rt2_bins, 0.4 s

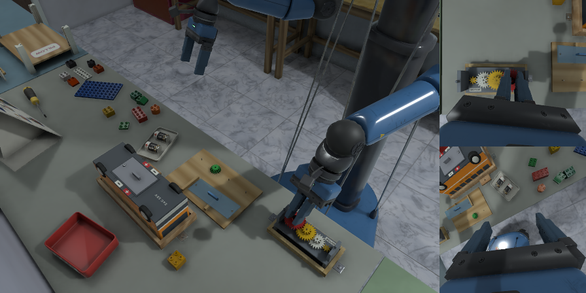R 386 -332 1020, 43 4 -90, -15 -98 -12, 94. L 439 175 880, 48 0 -88, 0 -100 0, 14. Base. Camera 803 420 1568, -38 -57 -73, -81 59 -4

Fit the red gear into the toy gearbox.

0 128 128 128 128 128 128 0 128 128 122 128 128 128 255 128 128 128
